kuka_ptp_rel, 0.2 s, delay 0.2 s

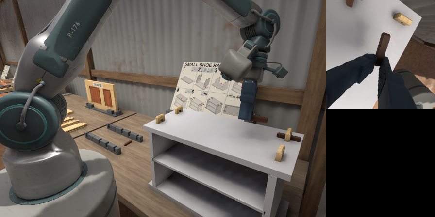R joints 53 32 89 -11 73 -126, 314 -459 1151, -29 7 -96, -93 22 29, 11. Torso joints 296. Base. Camera -238 -419 1361, 88 34 -33, 34 -94 -5

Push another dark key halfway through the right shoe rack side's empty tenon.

PTP_REL {A1 1.80, A2 0.81, A3 0.01, A4 0.04, A5 -0.59, A6 -0.32}
GRIP(0.0)
